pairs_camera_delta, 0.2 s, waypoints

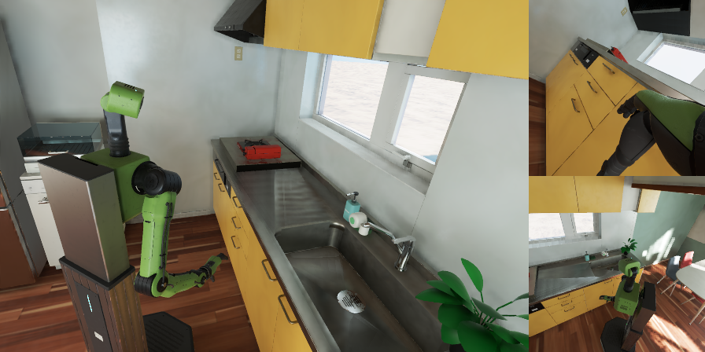R -240 477 1440, 22 58 79, 30 -81 51, 96, tips 15 -12 123, 21 106 124, 4 106 125, -13 107 121. Camera 1733, 8 -90 -43

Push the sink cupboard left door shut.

done
